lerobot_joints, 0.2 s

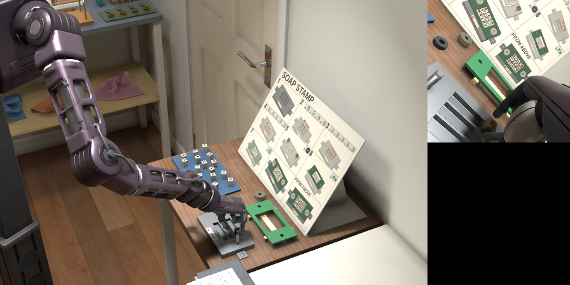R joints -31 43 6 81 -5 -23 56, 275 -514 37, 5 -22 -97, 88 -45 14, 13, tips 13 22 105, 13 57 106, 5 38 56, -9 34 51, -18 33 46. Torso joints 914. Base. Camera -658 -1270 1140, 61 54 -57, 65 -76 -3
{"j1.pos": -31.4, "j2.pos": 42.6, "j3.pos": 6.4, "j4.pos": 81.1, "j5.pos": -5.5, "j6.pos": -22.6, "j7.pos": 56.3, "grip.pos": 16, "thumb_x.pos": 13.1, "thumb_y.pos": 21.8, "thumb_z.pos": 104.6, "index_x.pos": 13.0, "index_y.pos": 56.6, "index_z.pos": 105.7, "middle_x.pos": 5.3, "middle_y.pos": 37.6, "middle_z.pos": 56.3, "ring_x.pos": -8.7, "ring_y.pos": 34.4, "ring_z.pos": 50.6, "little_x.pos": -18.3, "little_y.pos": 33.4, "little_z.pos": 45.6, "t1.pos": 913.8, "forward.pos": 0.0, "left.pos": 0.0, "turn_left.pos": 0.0}

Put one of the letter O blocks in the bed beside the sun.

{"j1.pos": -33.0, "j2.pos": 43.7, "j3.pos": 7.1, "j4.pos": 83.6, "j5.pos": -4.5, "j6.pos": -24.1, "j7.pos": 56.5, "grip.pos": 14, "thumb_x.pos": 13.3, "thumb_y.pos": 21.8, "thumb_z.pos": 104.6, "index_x.pos": 13.3, "index_y.pos": 56.9, "index_z.pos": 105.8, "middle_x.pos": 5.3, "middle_y.pos": 36.7, "middle_z.pos": 60.5, "ring_x.pos": -8.7, "ring_y.pos": 34.3, "ring_z.pos": 54.4, "little_x.pos": -18.1, "little_y.pos": 33.3, "little_z.pos": 49.4, "t1.pos": 913.9, "forward.pos": 0.0, "left.pos": 0.1, "turn_left.pos": 0.0}
